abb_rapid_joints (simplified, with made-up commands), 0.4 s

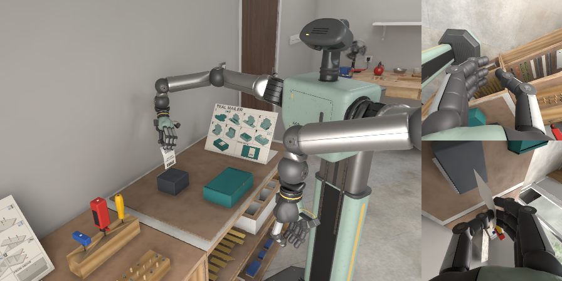R joints 111 78 -117 71 -77 43 -25, 497 -521 1055, 19 58 -80, -40 78 47, 0, tips 0 -3 141, 23 12 146, 0 9 144, -23 11 147. L joints 120 47 -122 127 -71 10 -15, 425 230 1034, -1 1 -100, 100 -3 -1, 11, tips 0 15 145, 23 -14 147, 0 -14 147, -23 -14 147. Torso joints 803. Base. Camera 935 725 1654, -44 -80 -40, -87 49 -3
T_ROB_R: MoveAbsJ [110.9,78.3,-116.9,70.8,-76.8,42.6,-25.4], v10, fine, tool0;
T_ROB_R: g_MoveTo 0.0;
T_ROB_R: Set_thumb [0.0,-2.7,141.3];
T_ROB_R: Set_index [23.0,11.6,146.4];
T_ROB_R: Set_middle [0.0,9.3,143.5];
T_ROB_R: Set_ring [-23.0,11.4,146.7];
T_ROB_L: MoveAbsJ [120.0,47.1,-122.3,127.4,-70.9,10.3,-15.4], v10, fine, tool0;
T_ROB_L: g_MoveTo 11.4;
T_ROB_L: Set_thumb [0.0,15.4,145.0];
T_ROB_L: Set_index [23.0,-14.0,146.9];
T_ROB_L: Set_middle [0.0,-13.7,146.6];
T_ROB_L: Set_ring [-23.0,-13.7,146.7];
Set_torso [803.3];
Set_base [0.0,0.0,0.0];

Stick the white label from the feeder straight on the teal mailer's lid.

T_ROB_R: MoveAbsJ [105.1,86.7,-107.7,98.7,-57.6,32.5,10.1], v300, fine, tool0;
T_ROB_R: Set_thumb [0.0,13.6,130.4];
T_ROB_R: Set_index [23.0,11.5,146.4];
T_ROB_R: Set_middle [0.0,-10.4,133.4];
T_ROB_R: Set_ring [-23.0,11.3,146.8];
T_ROB_L: MoveAbsJ [120.0,47.0,-122.3,127.3,-70.9,10.3,-15.4], v10, fine, tool0;
T_ROB_L: g_MoveTo 11.8;
T_ROB_L: Set_thumb [0.0,15.8,145.1];
T_ROB_L: Set_index [23.0,-14.0,147.0];
T_ROB_L: Set_middle [0.0,-14.0,146.8];
T_ROB_L: Set_ring [-23.0,-14.1,146.8];
